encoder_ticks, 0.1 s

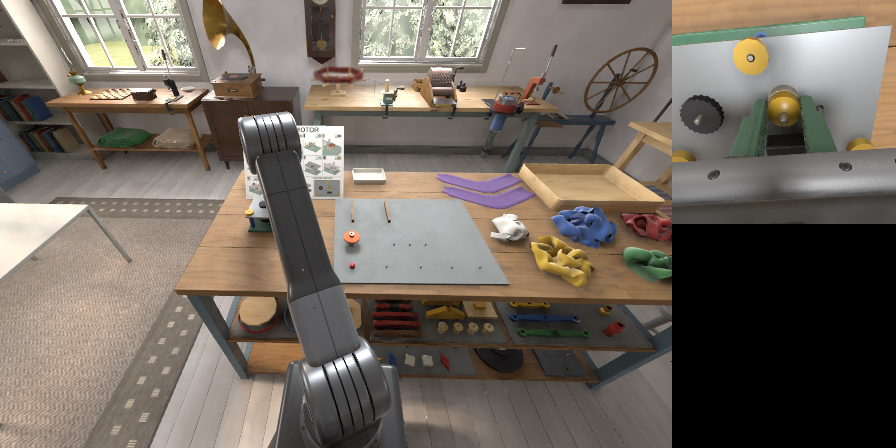R joints -25 60 45 0 75 24, 706 230 100, 0 0 -100, 2 -100 0, 28. Torso joints 430. Base. Head 3 41. Camera -83 5 679, 75 3 -66, 5 -100 0
1764,2731,2565,2049,2897,2321,28,430,0,0,2048,2078,2518

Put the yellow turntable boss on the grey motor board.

1764,2726,2562,2049,2905,2321,0,430,0,0,2048,2076,2518
